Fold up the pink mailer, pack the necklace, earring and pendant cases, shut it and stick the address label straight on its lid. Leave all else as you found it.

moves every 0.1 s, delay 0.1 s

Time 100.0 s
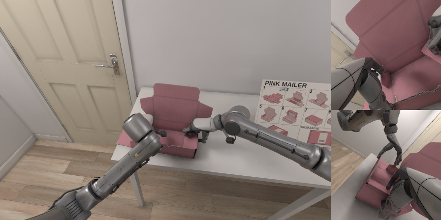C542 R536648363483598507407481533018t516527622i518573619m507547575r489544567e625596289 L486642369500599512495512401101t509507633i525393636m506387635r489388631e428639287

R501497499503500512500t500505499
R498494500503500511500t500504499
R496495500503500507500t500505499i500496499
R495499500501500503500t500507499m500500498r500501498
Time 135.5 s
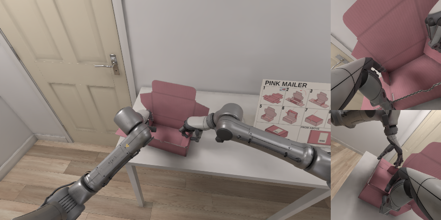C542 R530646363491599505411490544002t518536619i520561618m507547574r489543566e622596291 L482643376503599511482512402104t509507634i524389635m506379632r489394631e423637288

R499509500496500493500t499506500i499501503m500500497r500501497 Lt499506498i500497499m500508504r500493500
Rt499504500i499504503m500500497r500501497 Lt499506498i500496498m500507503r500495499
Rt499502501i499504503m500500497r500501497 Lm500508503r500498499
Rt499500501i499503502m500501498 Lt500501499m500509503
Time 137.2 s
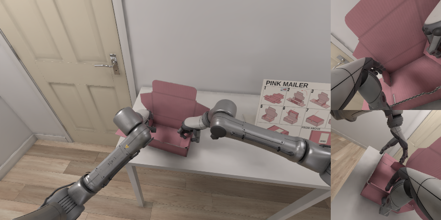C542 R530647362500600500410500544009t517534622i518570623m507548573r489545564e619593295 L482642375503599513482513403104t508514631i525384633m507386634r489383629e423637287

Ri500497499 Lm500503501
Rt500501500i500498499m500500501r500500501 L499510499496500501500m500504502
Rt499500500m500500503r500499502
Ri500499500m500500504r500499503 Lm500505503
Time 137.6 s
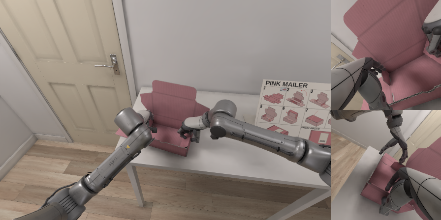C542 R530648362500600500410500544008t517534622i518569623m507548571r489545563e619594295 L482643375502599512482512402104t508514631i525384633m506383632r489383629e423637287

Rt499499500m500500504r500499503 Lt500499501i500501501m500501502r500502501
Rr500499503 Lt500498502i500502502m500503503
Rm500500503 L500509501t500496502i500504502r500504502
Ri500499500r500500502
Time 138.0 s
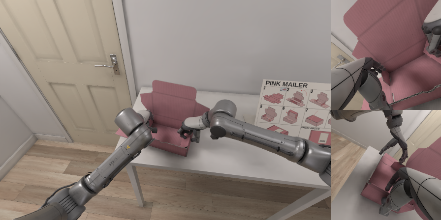C542 R530648362500600500410500544009t517533622i518569624m507547575r489544567e619594296 L482643375502599513483513402104t508513632i525385633m506383632r489384630e423637287

L500510501
R500504500500501500500m500500502
R499507499t500502499i500498499r500500501 L499510501
R499509499500501500500t500505499i501495498m500500501
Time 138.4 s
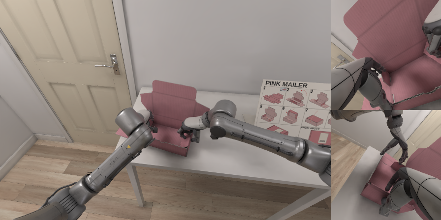C542 R530648363500600500410500545010t517533622i518570624m507547577r489544569e619594296 L482643376502599513483513402104t509511633i525388635m506385632r489387631e424637288

R500510499r500500499
Rt501506499i501495499m500499500r500500498
Rt501507498m500499500 Lm501499501
Rt501508498i501494498m500499500r500500498 Lt500491502i500503501m501500500r500502500
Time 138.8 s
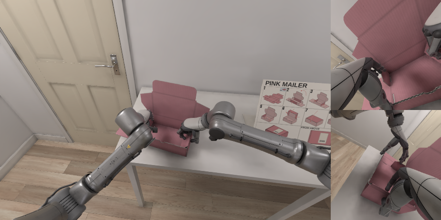C542 R530649363500600501411499545010t517532622i518568623m507548575r489544568e619595296 L482643376502599513483513402104t509511633i525388635m506385632r489387631e424637288

R502507499500501501500t501509498m500499499 Lt500482504i500508502m501502501
R504506499503501508500t501510498i501494498 Lt500473504i500513503m501505502
R506505499507502515500t501511498i501493498r500501499 Lt500480503i500508502m500506503
R507502499509502520500t501511498i501492497 Lt499488502m499511504r500502500
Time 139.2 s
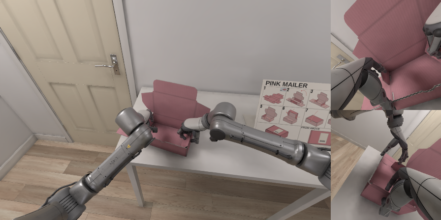C542 R530649363496600503411495545010t517532621i519567622m507549574r489544566e620596293 L482643376502599512482512402098t510502635i524396637m507379631r489389631e424637288

R509501499509501520500t501513497m500498499r500501499 Lt498498500i500498500m499510504
R507503500506501513500t501514496i501492496m500498499r500500499 Lt498502499i500496499m500510503r500502500
R505504500503501506500t502516495i502491496m500499498 Lt498503499m500509503
Rt502517495m500499498r500500499 Lt498503499
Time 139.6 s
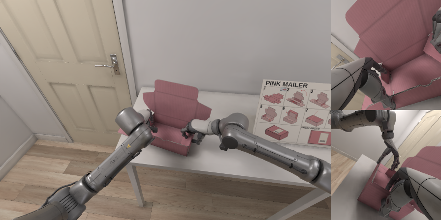C542 R531648363474595514416470544013t516530623i519565622m507552578r489545565e626601283 L482643376502599512482512402090t511494637i525397637m506378631r489391631e424637288

Rt502518494i502490495r500500499 Lt498503499i500496499r500496500
Rt502519494i501490495r500500498 Lt498513497i501489497m500511505
Rt502519494i501489495 Lm500513505r500497500
Rt502520493i502488494 L500508499m500515506
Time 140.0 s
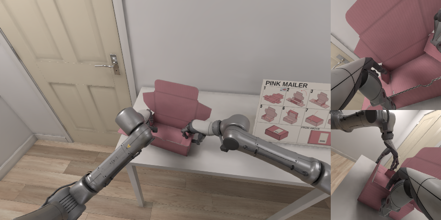C542 R531648363472595516416468544013t516531622i519565622m506554577r489545564e626602282 L482643376502599512482513402096t510500635i524397637m506378631r489388631e424637288

Rt502520493r500501499 Lm500517505
R500500500500500500500t502521493i502487494m500498497 L500500500500500500500m500518506
Rt502522492i502487493 Li500496499m500520505
Rt502523492r500500499 Lm499515503
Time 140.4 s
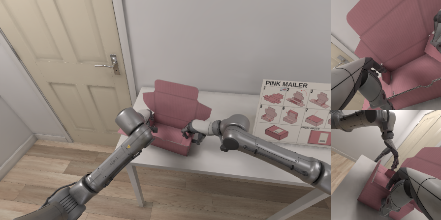C542 R531648363474595515416469544012t516531622i519564622m506554577r489546562e626602282 L482642376502599515482515403104t509509633i525392636m507385635r489387631e424637287

Rt503524491i503488493m500498497
Rt503525491i503487493 Lm499510501
Rt503525490m500498497r500501499 Lm500501499
Rt503525490i502484492 Lm500493498
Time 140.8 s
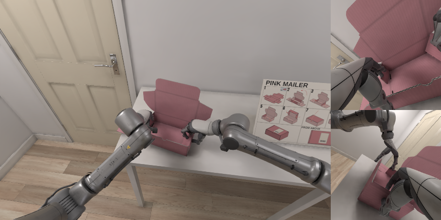C542 R531648362474595515415470544009t517533622i521563621m506554576r489546562e626602282 L482643375502599513482514403099t509509633i525388635m506399638r489387631e423637287

Rt503526490m500499498 Lm500490498
R500502499500500502500t503526489 L499502499498500500500m500489498
R500504499501500503500t504526489 L499506499496500500500m500490498
R500505499501500503500 L499506499m500492498
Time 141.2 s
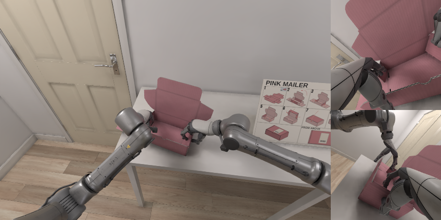C542 R531647363472595515416469545008t517534623i528562622m506554574r489547561e626602281 L482643375502599512482512402102t509509633i525388635m506393636r488387631e424637287

Rt504524489i494483489m500498499 Lm500493498r501502501
L499501500499499500500
Lr501503501
L500500500500500500500
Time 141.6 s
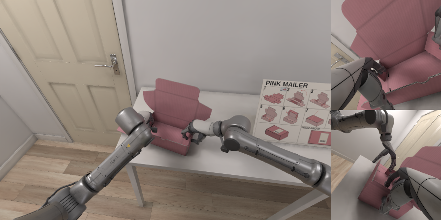C542 R531648363471594516417466545007t517535622i523563622m506553572r489547561e626603281 L482645375502600509483509402104t509509633i525388635m507387635r488385631e424637288

Ri501483491m500498499r500500499 Lr501504500
Lm499497500
Lm498497500
Rm501498499 Lr502504501
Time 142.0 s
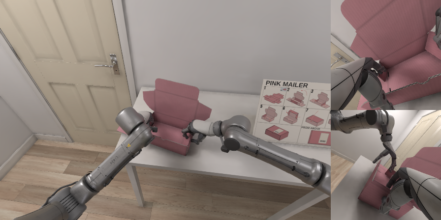C542 R531648363470594516417466544006t517535622i519563623m506552571r489547560e626602281 L482645375502600509483509402104t509509633i525388635m508387635r488387631e424637288

R499505499498500497500 Lm498497500
R498508500494500490500t505522490i502484491
R496512501491500484500t505522491m500498499 Lm498498500
R495514501490501483500 Lm497498500
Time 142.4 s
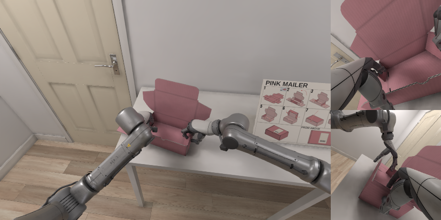C542 R531648363477596513415473545005t517536622i519563622m507551569r489547560e625601284 L482645375502600509483509402104t509509633i525388635m507387635r488387631e424637288

R496515500491501484500t502520493m500498500 Lm499500500r501501500
R496516500492500487500t502520493 Lm499501500r501500500
R496516500494500491500t502520494 L499496501t500503499i500498499m500499499r501497499
R497515499496500496500t501520494i502488495 L499487501i500497499r500495499
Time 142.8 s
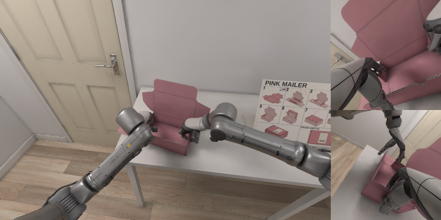C542 R530650364500600501412499547002t517536620i520560619m507549565r489547560e618596295 L482645376502600509483509402104t509509633i525388635m506386635r489390632e424637288

Rt502520494 L499477501
Rt502520494 L500471501t500502499i500495498m501499499r499496499
Rt502520493 L500474501r499498499
Rt502520493 L499486501
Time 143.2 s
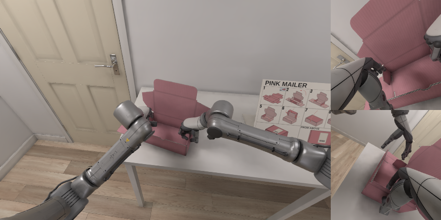C542 R530650364503600499412503547002t517535621i520558619m507549564r489547560e617595297 L482635376502600509483509402104t508512632i525386634m506384634r489384630e425634294

Rt502520493
Rt502521494
Rt502521494
Rt502521494
Rt502521493
Rt502521493 L499501502
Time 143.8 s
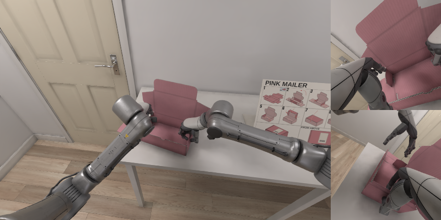C542 R530650364503600499412503547002t517535621i520558619m507549564r489547560e617595297 L482633376502600509483509402104t508513631i525388635m507384634r489384630e426634295

Rt502521493
Rt502521493
Rt502521494
Rt502521493
Rt502521493
Rt502521493 Li499497498m500506501r500501500
Rt502521493 Lt500499501i496498499m499530497r499520501
Rt502521493 Lt500498501i494499499m499556478r499551490
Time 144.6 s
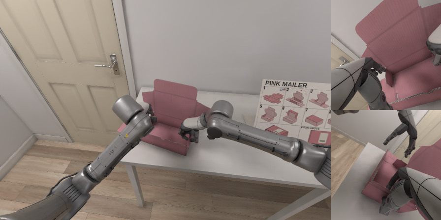C542 R530650364503600499412503547002t517535621i520558619m507549564r489547560e617595297 L482633376502600509483509402104t508513631i524388635m507388634r489385630e426634295

Rt502521493 Lt500497501i493499499m500559453r500568459
Rt502521493 Li496499499m500535455r501550444
Rt502521493 Li498498499m501513470r502521455
Rt502521493
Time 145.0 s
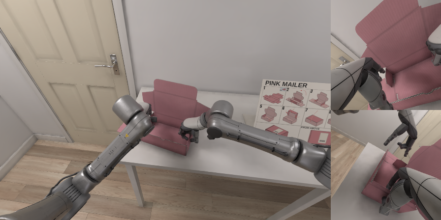C542 R530650364503600499412503547002t517535621i520558619m507549564r489547560e617595297 L482633376502600509483509402074t509511633i517390635m506450592r488454593e426634295

Rt502521493 Lm501502495r501500494
Rt502521493 Lt501495501i500499500r500500497
Rt502521493 L496501501499504501500t501492501i499503500
Rt502521493 L493502501499508501500t502489501i500506500
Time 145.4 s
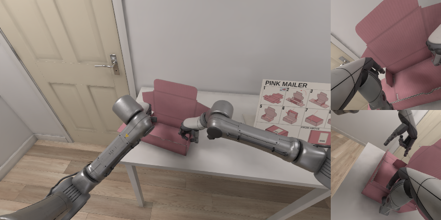C542 R530650364503600499412503547002t517535621i520558619m507549564r489547560e617595297 L482633376502600509482509402069t509508633i517391635m507453580r489457572e425633295

Rt502521493 L492502501499509500500t502489500i500509500
Rt502521493 L491502501499509500500t502489499i500510500
Rt502521493 L492501502499509500500t502490496i500510497
Rt502521493 L492502502499509501500t502490492i499511493
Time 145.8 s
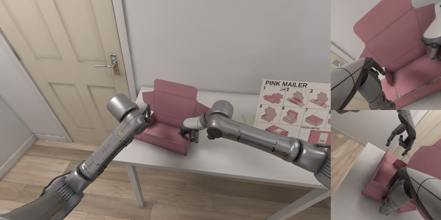C542 R530650364503600499412503547002t517535621i520558619m507549564r489547560e617595297 L479634377502600507470507405052t511495634i517401636m507453580r489457571e420632295

Rt502521493 L492502501499509501500t503490490i500510490
Rt502521493 L492502501498509500500t502490492i500510491
Rt502521493 L492501501498510500500t502491496i501509495
Rt502521493 L492501501499510500500t499498502i500503501m500500499
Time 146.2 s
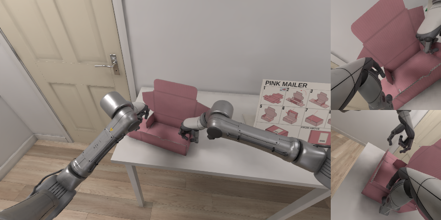C542 R530650364503600499412503547002t517535621i520558619m507549564r489547560e617595297 L476634377501600505457505410031t514482624i516416626m507453580r489457571e414630295

Rt502521493 L492502502499509500500t499506503i500499499m500499500
Rt502521493 L492502502499509501500t499504499i500501499
Rt502521493 L492502501499509501500t500499497i500501498m500500501
Rt502521494 L492502501499509500500t501496497i500503499
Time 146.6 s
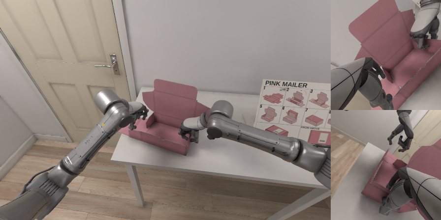C542 R530650364503600499412503547002t517535621i520557619m507549564r489547560e617595297 L473635377501600503444503417031t514483625i517419624m507453580r489457571e409627296

Rt502521493 L492502501499509500500t501495499i500502500
Rt502521493 L492501502499509500500
Rt502521493 L493501502498509500500
Rt502521493 L493502501498509501500i501502500m500500499
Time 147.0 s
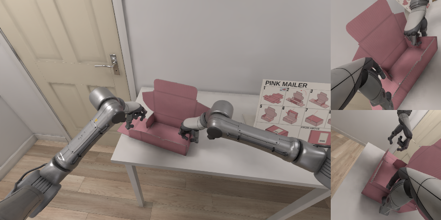C542 R530650364503600499412503547002t517535621i520557619m507549564r489547560e617595297 L469636378501600502433502426024t515478622i517422624m507453581r489457571e404624297

Rt502521493 L493503499499508501500t500493498i501510497m500500497r500499498
Rt502521493 L494506496499506500500t500499500i500500499m500500499r500499500
Rt502521493 L494509492i500497501m500500501r500500501
Rt502521493 L495512490
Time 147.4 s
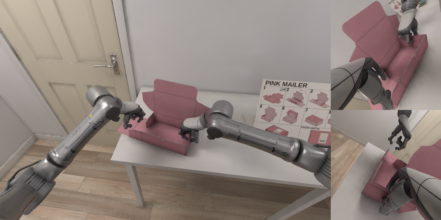C542 R530650364503600499412503547002t517535621i520557619m507549564r489547560e617595297 L467637377500600500425500434017t516473621i518428622m507453579r489456570e401622297

Rt502521494 L499523494i500498501
Rt502521493 L504533501500502500500
Rt502521493 L510525512500515500500
Rt502521493 L515509521500530500500
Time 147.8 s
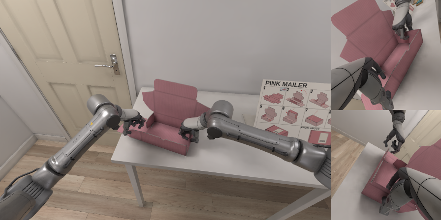C542 R530650364503600499412503547002t517535621i520557619m507549564r489547560e617595297 L467647375500600500424500435022t515476622i517422624m507453580r489457572e400625292

Rt502521493 L521500520500538500500
Rt502521493 L525498513500539499500
Rt502520493i502491495 L529497503500538499500e525480536
Rt502520493 L531497495500537499500
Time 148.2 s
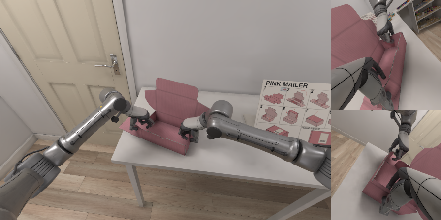C542 R530650364504600499412504547002t517535621i520557619m507549564r489547560e617595297 L476649381499600500402499482024t515478622i517422624m507453581r489457572e405614308

Rt502520493 L529499488500530500500t501497500
Rt502520494 L524499484500520500500t501496500
Rt502520494 L519499481500511500500
Rt502520494 L514500480t501496500
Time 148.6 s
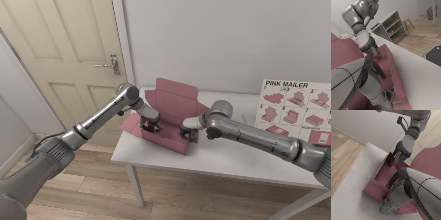C542 R530650364504600499412504547002t517535621i521557619m507549564r489547560e617595297 L487649377500600500404500526024t515478623i517422624m507453581r489457572e414610317

Rt502520493 L509500481t501497499
Rt502520493 L504500484
Rt502520493 L501501490
Rt502520493 L501501497
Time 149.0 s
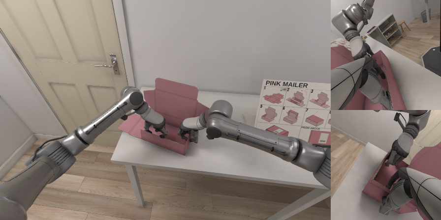C542 R530650364504600499412504547002t517535621i521557619m507549564r489547560e617595297 L492649369500600501405499530022t515476622i517422624m507453581r489457572e414612315

Rt502520493 L500497508
Rt502520493 L498492519
R502512498t502520493 L491487524t500499500
Rt502520493 L484483523500499500500
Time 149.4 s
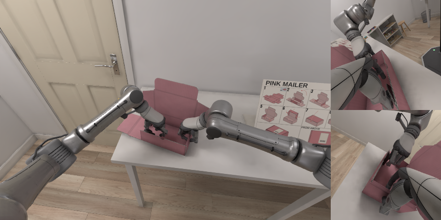C542 R530650364504600499412504547001t517536621i521557619m507549564r489547560e617595297 L491647372500600500405500530021t516475622i517422624m507453581r489457572e415611317

R501512498t502520493 L479480519500489500500t500501501
Rt502520493 L478479515500480499500t500499501i500502500
Rt502520493 L476486502499490495500t500499500i500502499
Rt502520493 L477496489498506491500t500494498i500506498m500500498r500500498
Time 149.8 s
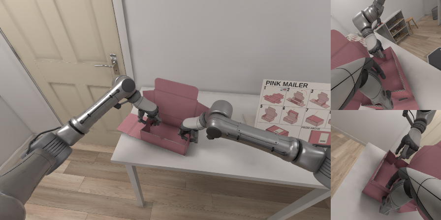C542 R530650363504600499412504547001t517536621i521557619m507549564r489547560e617595297 L483639381500600500401500515021t516475622i517423624m507453581r489457572e410606318

Rt502520493 L486512489499509492500t500497500i500502500m499500500r500500499
Rt502520493 L495525496t500499500i500501500
Rt502520493 L501526499t500493499i501506499m500500499r500500499
Rt502520493 L502521499t500498500i500502500m501500500r500500501
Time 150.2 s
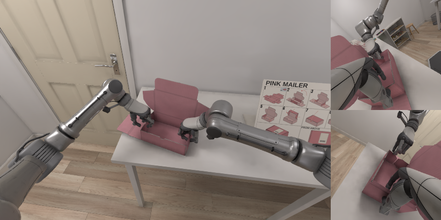C542 R530650364504600499412504547001t517536621i521557619m507549564r489547560e617595297 L477643377510599498403511521015t516471622i517426623m506453580r489457570e406609313

Rt502520493 L502513499t500496501i500504501
Rt502520493 L502507499t500497501i500503501m500500501
Rt502520493 L502505499t501496501
Rt502520493 L501505500t500499500i501505500
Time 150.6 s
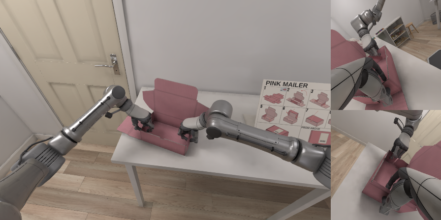C542 R530650364504600499412504547001t517536621i521557619m507549564r489547560e617595297 L478649377510599498403510521009t517467623i518430624m507453580r489457571e407611312

Rt502520493 L501508500i501505500
Rt502520493 L501511499t500500499
Rt502520493 L501511499i500505500
Rt502520493 L500510500i500505500
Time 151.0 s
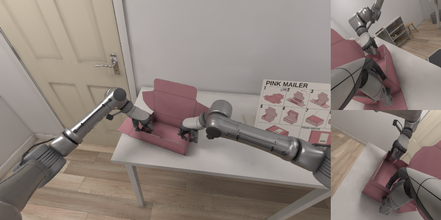C542 R530650364504600499412504546001t517536621i521557620m507549564r489547560e617595297 L478652377510599498403510521008t517468623i519436624m507453579r489457571e408612312

Rt502520493 Lt500499500i500505500
Rt502520493 L501506499t500499500i500505500
Rt502520493 Lt500499500i500505500
Rt502520493 Lt501494499i501504498m500501501r500500499
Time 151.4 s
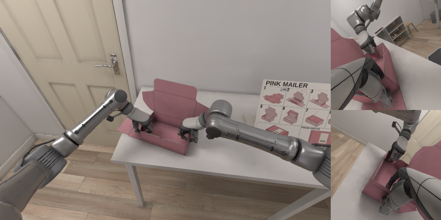C542 R530650364504600499412504546001t517536621i521557620m507549564r489547560e617595297 L478654377510600498403510521008t516471623i519441624m507452579r489457571e408613312

Rt502520493 Lt501486496i502509493m500501498r500500497
Rt502520493 Lt502479493i503514489m500500497
Rt502520493 Lt502477492i503514491m500500497r500500497
Rt502520493 L501501499t502477493i501508496m500500497r500500497
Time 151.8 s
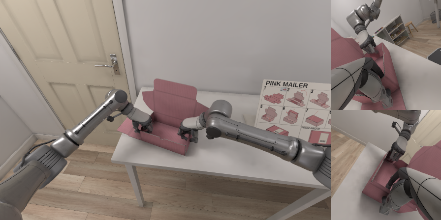C542 R530650364504600499412504546001t517536621i521557620m507549564r489547560e617595297 L478655377509600498403509521003t516470622i521451618m507452577r489456570e408613311

Rt502520493 L502501499t502477493i501504499m500500497r500500497
Rt502519494i501492496 L502502499t502479493m500500497r500500497
R502513498499501502500t501518494i500493496 L502504499t502479493m500500497r500500497
R502513498503503509500t501518494 L502505499t502480493i501503498m500500497r500500497
R502514499508505517500t501517494 Lt502480494m500500497r500500497
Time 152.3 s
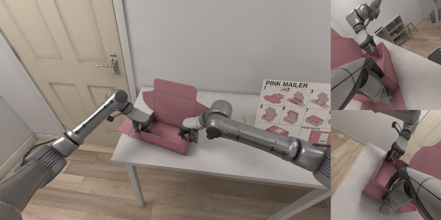C542 R530650364504600499412504547001t517536621i521557620m507549564r489547560e617595297 L478655377509600498403509521001t516469622i522454617m507451573r489454568e408613312

R504516498510504521500t501518494 Lt502481495m500500497r500500497
R505518498509502521500t502519494i501495497 Lt502481495m500500497r500500497
R504521498t502520494 Lt502481495r500500497
R503523499499501502500t502521494 Lt502481495m500501498r500500497
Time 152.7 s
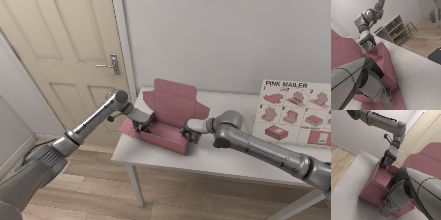C542 R529649365479597513416476549006t517531622i520556619m507551568r489547560e623603286 L478655378508600499403508521001t516469622i522454617m507450571r489453567e408613312

R502524500495501495500t502521494 Lt502481495r500500497
R502525500493501492500t502521494 Lt502481495r500499497
R502525500492501492500t502521494 Lt502481495m500501498
R502525499492501493500t502521494i501497498 Lt502481495
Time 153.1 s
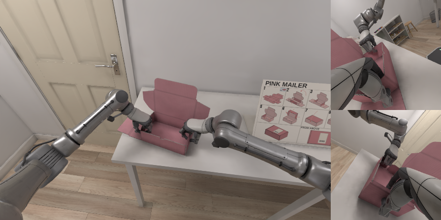C542 R529650365490599509415486550005t517532621i520555619m507550566r489547560e620601291 L478655378508600499403508521001t516469622i522454617m507450570r489451565e409613313

R502524499493501495500t502520494 Lt502482495
R503524499494501496500t502520495 Lt502482495
Rt502520495 Lt502482495
Rt502520495 Lt502482495
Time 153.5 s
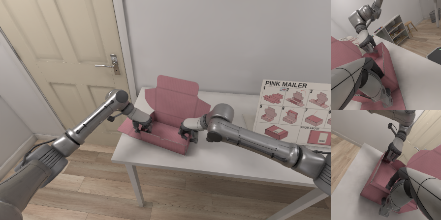C542 R529651365500600503414499551003t517532621i521554618m508549564r489547560e617598295 L478655378508600499403508521002t516469622i522454617m507450570r488451564e409613313

Rt502520495 Lt501482495
Rt502520495 Lt501482495
Rt502520495 Lt501482495
Rt502520495 Lt501482495
Rt502518496i500500501 Lt501482495
Rt501515497i499503502 Lt501482495
Rt501512498i498505503 Lt501482495
Rt501511499i499506503 Lt501482495
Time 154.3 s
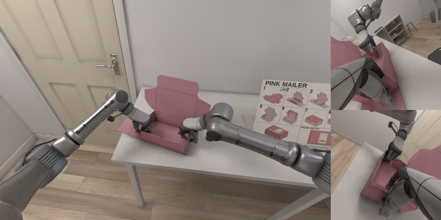C542 R529651365501600502414499551005t517532621i520556619m508549563r489547560e617598296 L478655378508600499403508521002t516469622i522454617m507450570r489451564e409613313

R503522497t501510499i499505502 Lt501482495
R503523497t501509499 Lt501482495
Rt501509499i499502501 Lt501482495r500501499
Rt501509499i500502501r500500501 Lt501482495
R501501501500500500500t501509499m499500507 L501500501500500500500t501482495
